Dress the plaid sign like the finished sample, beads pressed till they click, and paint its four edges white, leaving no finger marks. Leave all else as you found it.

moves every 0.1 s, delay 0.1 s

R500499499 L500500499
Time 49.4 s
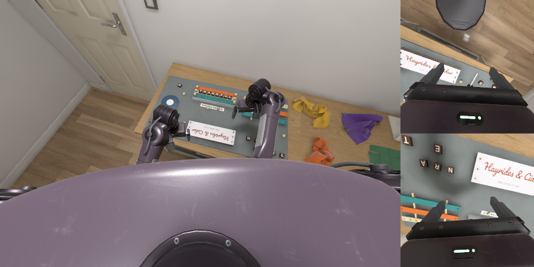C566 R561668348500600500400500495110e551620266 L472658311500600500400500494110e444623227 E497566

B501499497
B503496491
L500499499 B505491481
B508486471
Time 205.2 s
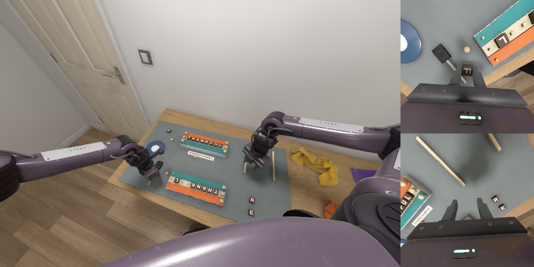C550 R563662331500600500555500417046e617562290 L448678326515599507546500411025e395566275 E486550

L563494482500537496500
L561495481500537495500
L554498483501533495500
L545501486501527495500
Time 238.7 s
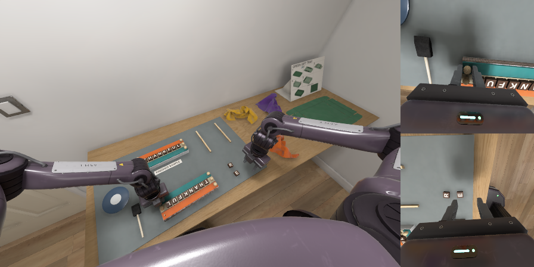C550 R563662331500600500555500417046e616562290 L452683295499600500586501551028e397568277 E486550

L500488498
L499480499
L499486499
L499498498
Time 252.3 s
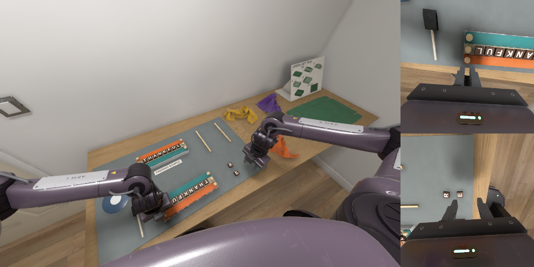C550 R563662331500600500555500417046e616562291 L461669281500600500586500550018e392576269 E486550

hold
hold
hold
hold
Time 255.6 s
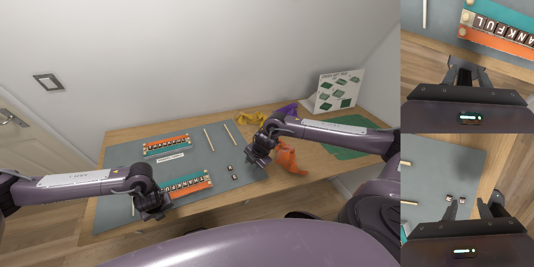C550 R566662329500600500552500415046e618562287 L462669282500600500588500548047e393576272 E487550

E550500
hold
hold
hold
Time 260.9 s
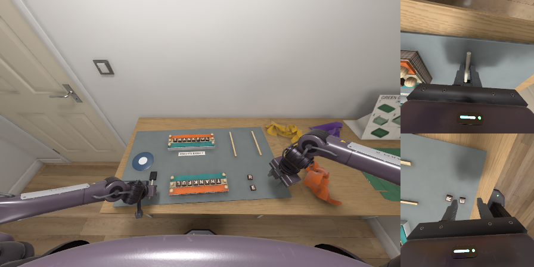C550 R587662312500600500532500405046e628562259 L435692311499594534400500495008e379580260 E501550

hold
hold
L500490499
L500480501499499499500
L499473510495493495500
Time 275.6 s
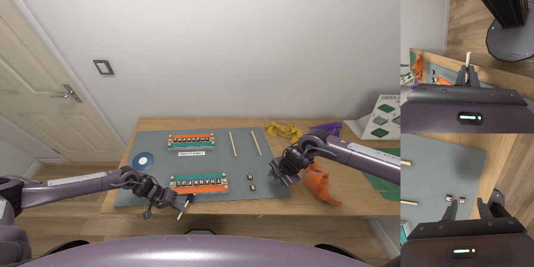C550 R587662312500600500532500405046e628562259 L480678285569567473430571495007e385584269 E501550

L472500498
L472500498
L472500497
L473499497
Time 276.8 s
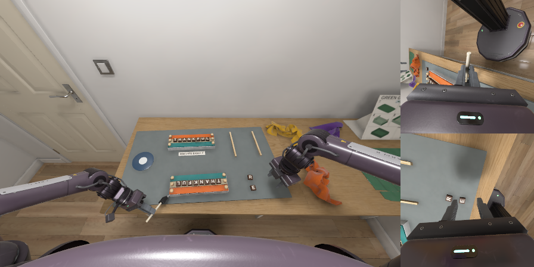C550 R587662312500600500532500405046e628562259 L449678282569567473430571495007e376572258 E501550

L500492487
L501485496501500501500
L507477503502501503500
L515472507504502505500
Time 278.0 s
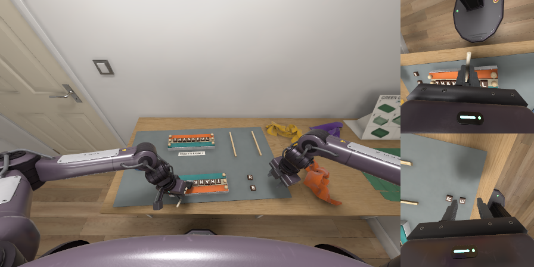C550 R587662312500600500532500405046e628562259 L483666296525596489407527523007e393579283 E501550

L540501520508506517500e580493549
L533500516506505514500e573483536
L519499509504503509500e547484520
L506499502502502503500e520489508
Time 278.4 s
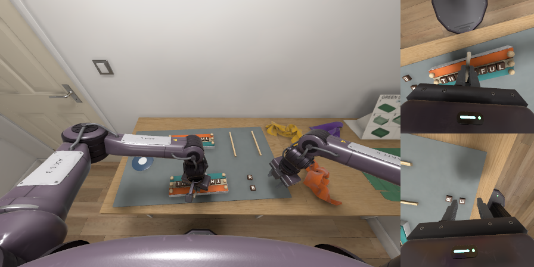C550 R586662312500600500532500405046e627562258 L499667305501600499405501533007e425577304 E501550

Le505494503
hold
hold
hold
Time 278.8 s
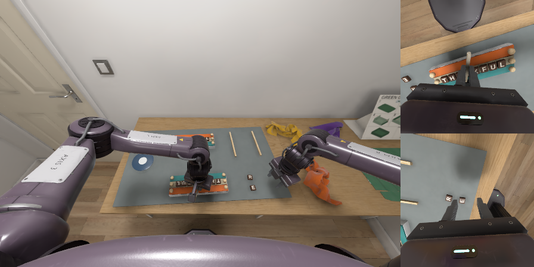C550 R586662312500600500532500405046e628562259 L500667305500600500406500534007e431574307 E501550

hold
hold
L499499498
hold
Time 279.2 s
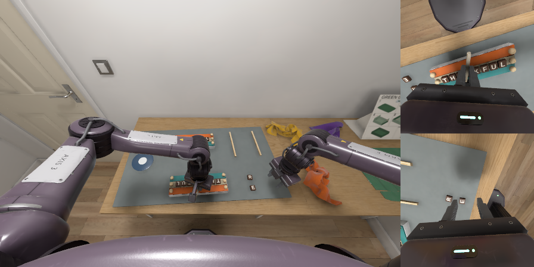C550 R586662312500600500532500405046e627562258 L500667305500600500406500534007e430574307 E501550

hold
hold
hold
L486500503499501501500
L470500508498502502500
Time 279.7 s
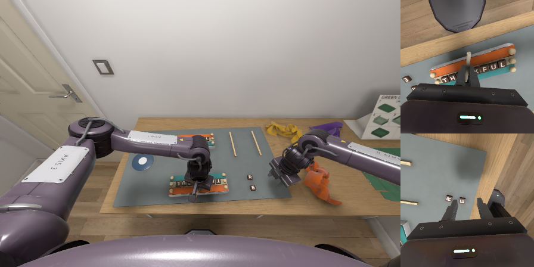C550 R586662312500600500532500405046e628562258 L500667305500600500406500534007e430574307 E501550

L454500514496504502500
L442501518495505503500e466478494
L437501520495505503500e468475493
L437500521495505503500e470481490
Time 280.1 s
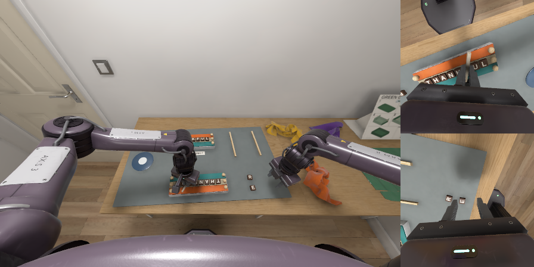C550 R586662312500600500532500405046e628562259 L481667311496600494408499539007e417569304 E501550

L437501519494505504500
L438501519495505504500
L438501520495505503500
L437501520494505503500
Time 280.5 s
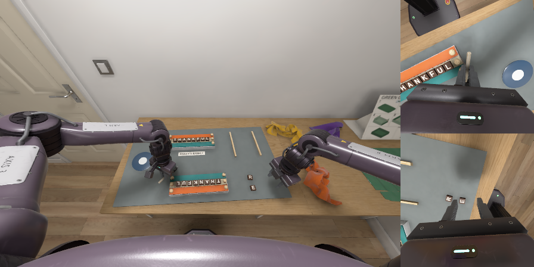C550 R587662312500600500532500405046e628562258 L454668320491599487411498546007e405562299 E501550

L437500520494505503500e494493497
L437500520495505503500e498493500
L438500520495505503500
L439501519495505503500
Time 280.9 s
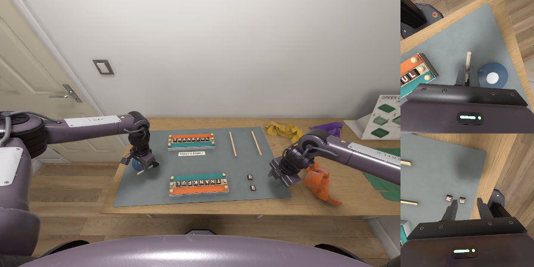C550 R587662312500600500532500405046e628562258 L427668330486597478415499552007e400559296 E501550

L447506517495505503500
L458512513496504502500
L476516507
L492518501500501501500
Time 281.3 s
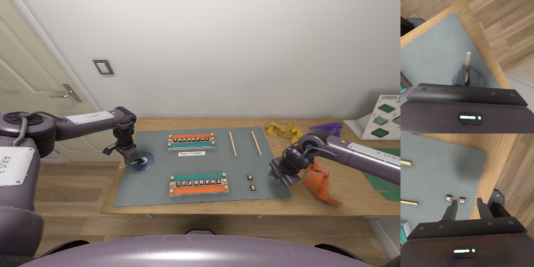C550 R587662312500600500532500405046e628562258 L405670337481594472418500557007e404562298 E501550

L499512499
hold
L501499499
hold
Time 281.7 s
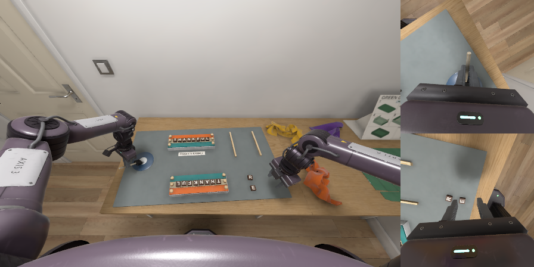C550 R587662311500600500532500405046e628562258 L401676338480594472419500559007e407566299 E501550

hold
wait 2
L501499499
hold
hold
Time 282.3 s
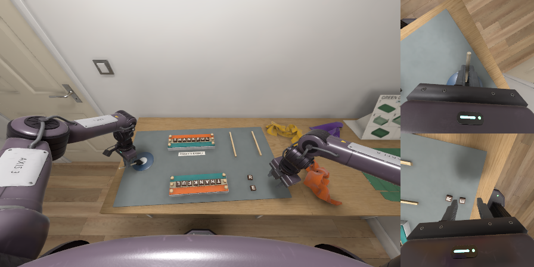C550 R587662312500600500532500405046e628562258 L401676338480594472419500559007e407566299 E501550

hold
L500491498
L502482499500501499500
L513479500501507495500
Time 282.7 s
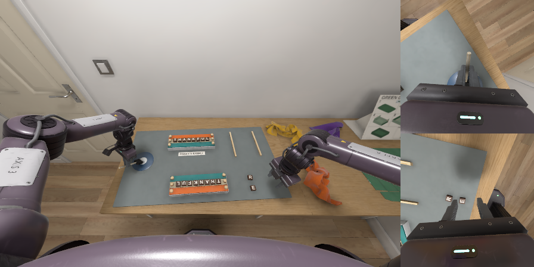C550 R587662311500600500532500405046e628562258 L402674338480594472419500559007e406565299 E501550

L529481502502515490500
L548490505504524484500
L562498508506531480500
L568502509509534479500
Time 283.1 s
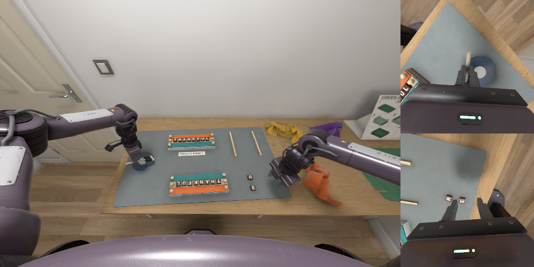C550 R587662312500600500532500405046e628562258 L418668341491598481440510579007e401559297 E501550

L570502510511535480500e502499501
L569502509513536482500e505499503
L569501509515536483500e507501504
L569500509517535484500e510505507
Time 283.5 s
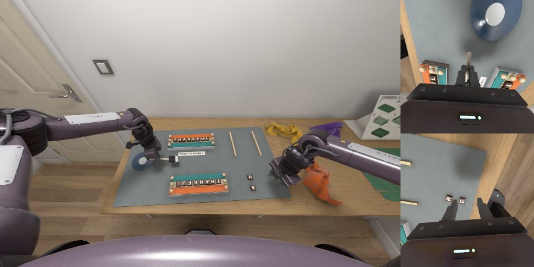C550 R587662312500600500532500405046e628562258 L448669345513599497493504600007e401558297 E501550

L569500509520534486500e512506507
L569501509522534488500
L569500509524533489500
L569500509526532490500
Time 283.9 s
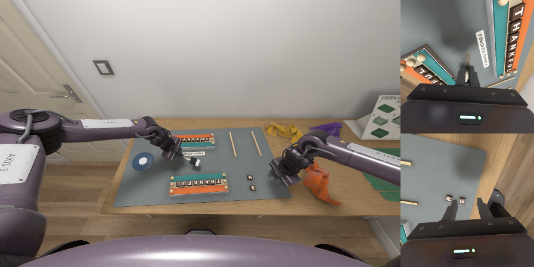C550 R587662312500600500532500405046e628562258 L475670349533594511537477590007e406561300 E501550

L568499509528531492500e527513512
L567499509529530493500e533513513
L566500510530528495500e537517511
L558508508528523496500
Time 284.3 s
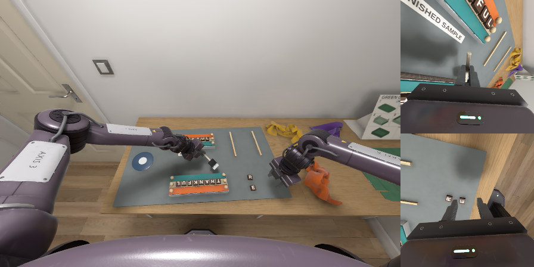C550 R587662311500600500532500405046e628562258 L509669354555579528568438540007e417566305 E501550

L546516506524518497500e533533500
L526520503515510498500e523531496
L508520501506503499500
L498513500
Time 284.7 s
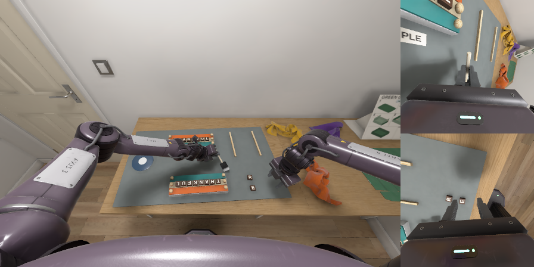C550 R586662311500600500532500405046e627562258 L526676356565567535571429505007e430577305 E501550

hold
hold
hold
hold
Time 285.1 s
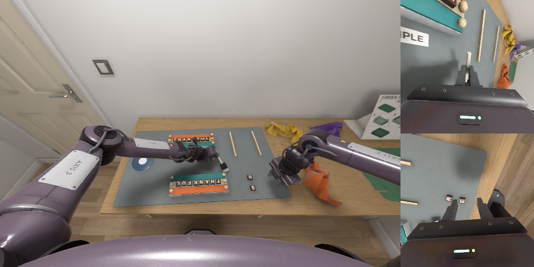C550 R586662312500600500532500405046e628562258 L526678356565567535571429505007e432580305 E501550

hold
hold
L498499499
hold
hold
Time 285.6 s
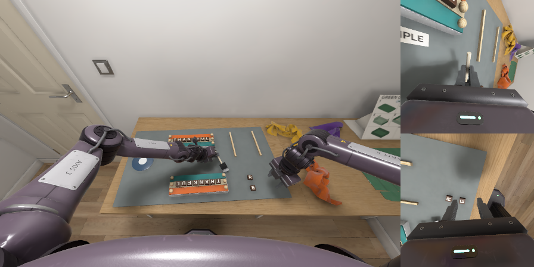C550 R586662312500600500532500405046e628562258 L526678356565567535571429505007e431580305 E501550

hold
L499499492499501500500
L499499486
L499499488
L497499492
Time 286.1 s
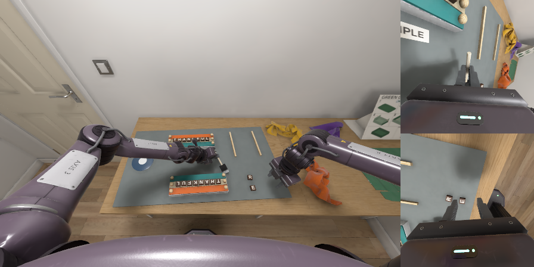C550 R586662311500600500532500405046e627562258 L526678353565568534571430505007e430579305 E501550

L487499495
L477499496e482500495
L471499497e476502492
L471499497
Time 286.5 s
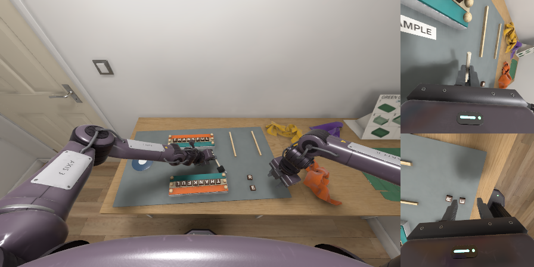C550 R586662312500600500532500405046e627562258 L521678351565568534571430505007e425579303 E501550

L471500497
L472499497
L472499496
L472499497
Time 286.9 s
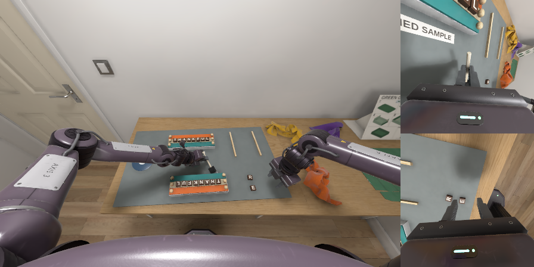C550 R587662312500600500532500405046e628562258 L509678350565568534571429505007e415578300 E501550

L472500498
L471500498e481500489
L471499497e481501488
L472499497
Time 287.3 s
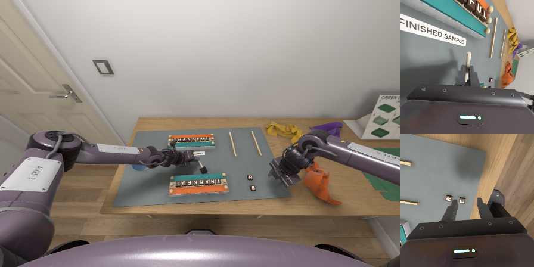C550 R587662312500600500532500405046e628562258 L497678350565568534571430505007e407576296 E501550

L472499497
L473500497
L481500498
L489500500
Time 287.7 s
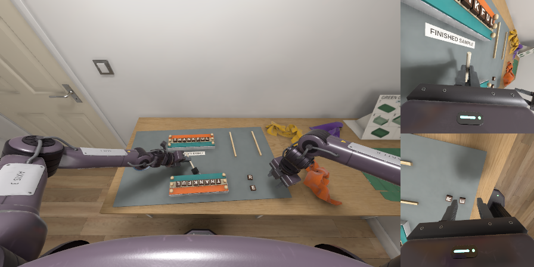C550 R587662312500600500532500405046e628562258 L485678349565568534571429505007e399575292 E501550

L494499508
L497498515
L499491511
L498484504500501501500
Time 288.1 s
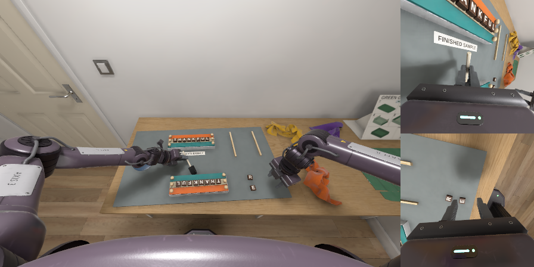C550 R587662312500600500532500405046e628562259 L482678352565568534571429505007e400575292 E501550

L489478503503503505500
L477476505506507509500e488480496
L460481510508514516500e488478495
L446489514511519522500e491479496
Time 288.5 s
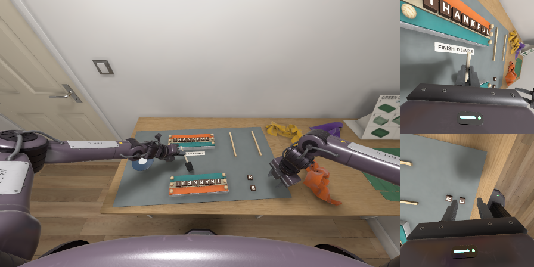C550 R587662312500600500532500405046e628562258 L476670355562571534576435498007e395568290 E501550

L439494517511522525500e495482498
L438497517510524526500e499488501
L438499517508526526500e503493503
L440504516507526525500e509495509
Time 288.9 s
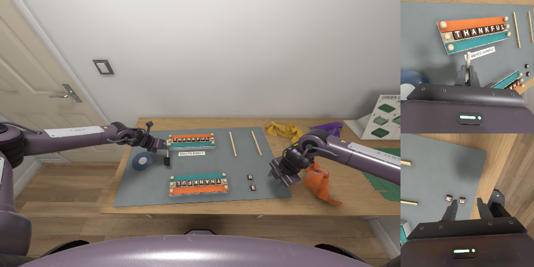C550 R587662312500600500532500405046e628562258 L455666361547583530587463467007e392560289 E501550

L448511514505522521500e513501512
L459518510503517516500e514510512
L478521504501510509500
L493518501501504503500
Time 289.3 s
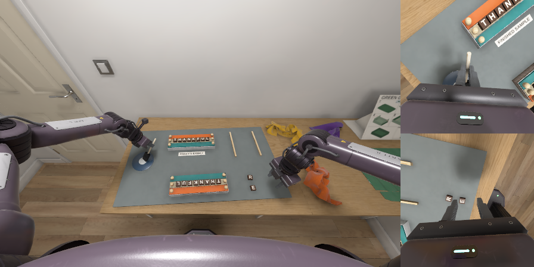C550 R587662312500600500532500405046e628562258 L429671369525594524575498433007e396560292 E501550

L499510499
hold
hold
hold
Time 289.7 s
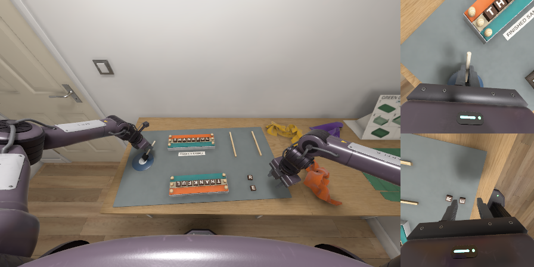C550 R587662311500600500532500405046e628562258 L427676369523594524572500431007e398563293 E501550

hold
L500500499
hold
L501500498
hold
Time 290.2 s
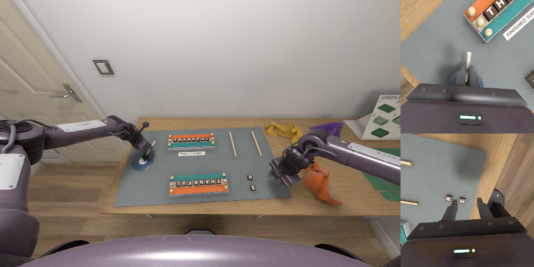C550 R587662311500600500532500405046e628562258 L427677369523594524572500431007e398563293 E501550

hold
hold
L499491499
L502482499500499499500
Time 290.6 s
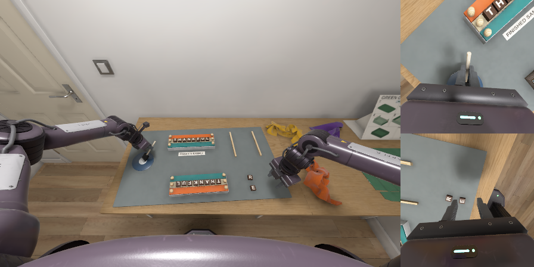C550 R587662311500600500532500405046e628562258 L427677369523594524572500431007e398563293 E501550

L514477496499495496500
L528477492498489491500
L546485487497482484500
L561493484495477479500
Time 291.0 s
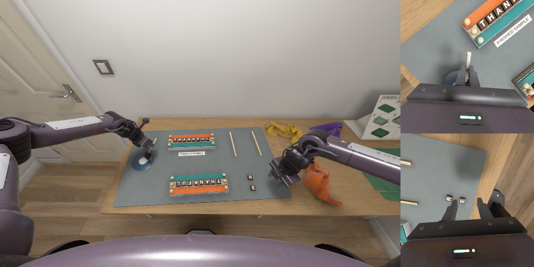C550 R587662311500600500532500405046e628562258 L434668367527593525578494437007e394560291 E501550

L567498482493476476500
L567500483492476475500
L566504483491477475500e507526500
L564508483490478476500
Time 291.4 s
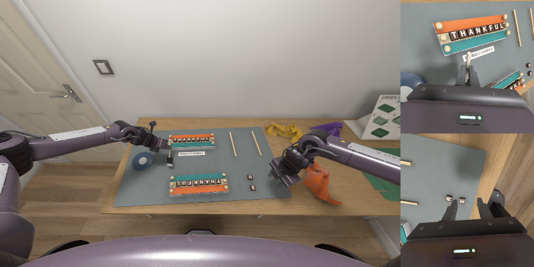C550 R587662312500600500532500405046e628562258 L462667361548583530587461470007e392568287 E501550

L557514485490482478500
L546519487491486482500
L526521492494492489500
L508520497498497496500
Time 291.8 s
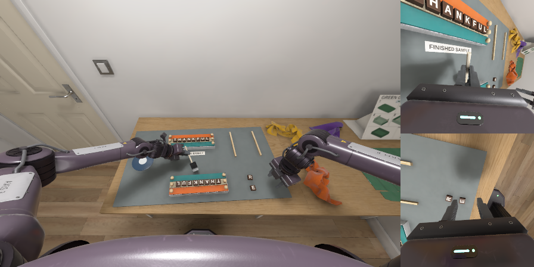C550 R587662312500600500532500405046e628562258 L487673355564569534573432502007e397581287 E501550

L500512499
hold
hold
hold
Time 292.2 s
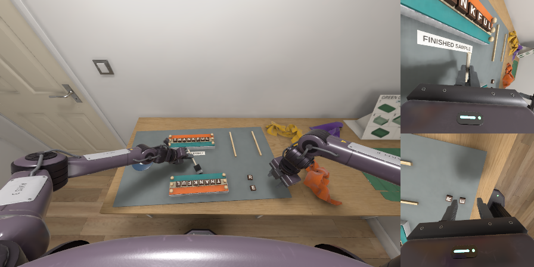C550 R587662312500600500532500405046e628562258 L489678354565568534571429505007e400585287 E501550

hold
hold
L498499499
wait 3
L500499493
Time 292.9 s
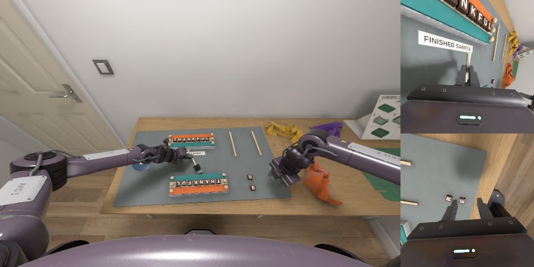C550 R587662312500600500532500405046e628562258 L489678354565568534571430505007e400585287 E501550

L500499487
L499499487
L497499491
L487500494
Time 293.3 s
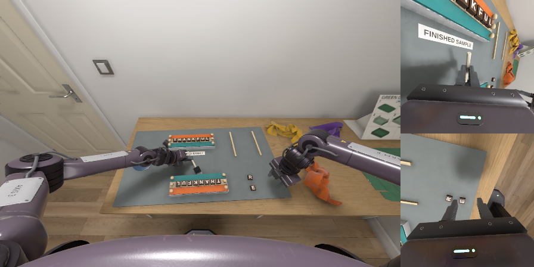C550 R587662312500600500532500405046e628562258 L489678350565568534571430505007e398585285 E501550

L477500496
L472500497
L472499497
L472499497
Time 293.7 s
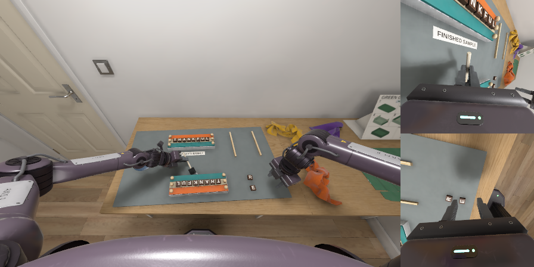C550 R587662312500600500532500405046e628562258 L480678349565568534571430505007e394583282 E501550

L472500497
L472500497
L472499497e492492495
L472499497
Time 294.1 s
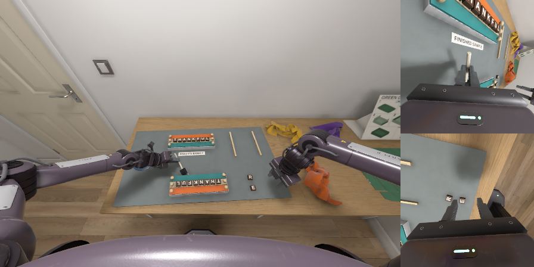C550 R587662312500600500532500405046e628562258 L468678348565568534571430505007e389581278 E501550

L472499498
L473499498
L473499497
L472499497
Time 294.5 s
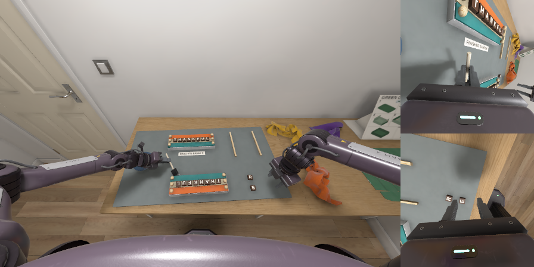C550 R587662312500600500532500405046e628562258 L456678347565568534571430505007e385577274 E501550

L474500498
L482500498
L490499500
L494499508
